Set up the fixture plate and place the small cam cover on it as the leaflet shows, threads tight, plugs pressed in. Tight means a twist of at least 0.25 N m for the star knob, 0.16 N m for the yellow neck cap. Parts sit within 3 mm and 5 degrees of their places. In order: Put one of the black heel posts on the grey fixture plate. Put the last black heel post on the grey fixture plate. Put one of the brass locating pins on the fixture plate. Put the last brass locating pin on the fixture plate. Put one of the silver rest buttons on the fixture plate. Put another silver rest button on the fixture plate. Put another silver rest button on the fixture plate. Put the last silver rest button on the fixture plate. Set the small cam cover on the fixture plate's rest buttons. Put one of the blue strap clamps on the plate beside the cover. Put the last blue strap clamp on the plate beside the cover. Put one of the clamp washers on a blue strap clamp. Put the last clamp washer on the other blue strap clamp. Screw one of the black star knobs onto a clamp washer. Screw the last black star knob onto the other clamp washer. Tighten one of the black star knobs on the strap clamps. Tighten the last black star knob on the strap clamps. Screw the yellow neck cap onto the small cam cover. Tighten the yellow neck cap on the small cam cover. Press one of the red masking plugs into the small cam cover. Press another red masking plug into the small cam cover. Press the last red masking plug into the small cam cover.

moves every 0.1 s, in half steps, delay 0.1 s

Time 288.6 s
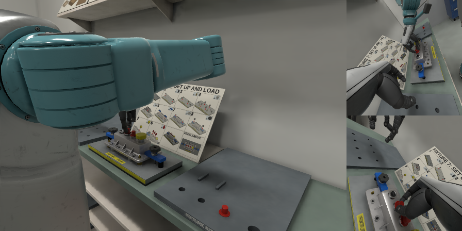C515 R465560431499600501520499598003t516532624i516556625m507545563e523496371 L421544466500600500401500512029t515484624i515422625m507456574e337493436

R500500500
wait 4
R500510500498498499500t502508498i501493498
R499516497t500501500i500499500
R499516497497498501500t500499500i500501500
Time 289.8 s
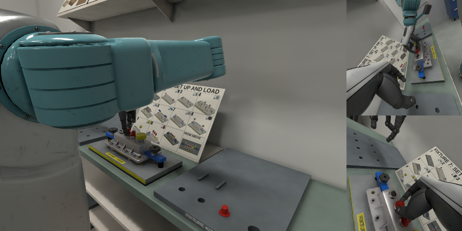C515 R465561431499600501519499598006t516530624i516557625m507545563e523496371 L421544466500600500401500512029t515484624i515422625m507456574e337493436

R504486498t500492500i499513501m500499507
R521466500500496500500t500496500i499511500m500499505
R540450495500492500500t500501500i500502500m500498505
R561452478500490500500t500503500i500498500m499500506
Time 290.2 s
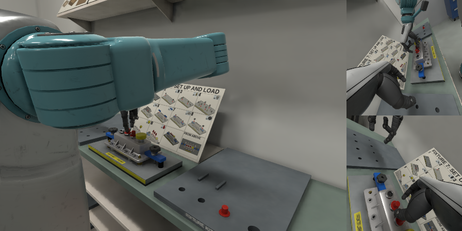C515 R468556431500600500517500599019t515523624i515570625m507544568e525495370 L421544466500600500401500512029t515484624i515422625m507456574e337493436

R577462459500488500500e568474426
R581476443499488502500i500498500m500500502e572480412
R581484436497488501500m500500501
R578494432498488499500m500500501
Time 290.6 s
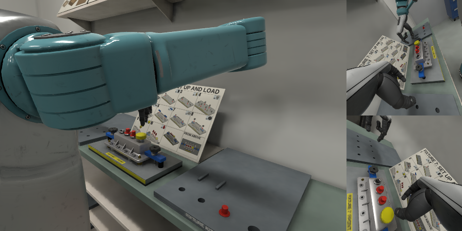C515 R484549421499600500509500600014t516526624i515568625m506543573e538489355 L421544466500600500401500512029t515484624i515422625m507456574e337493436

R578500429500488500500
R576504428500488500500
R572506426498488499500
R572510424498488499500e525518381
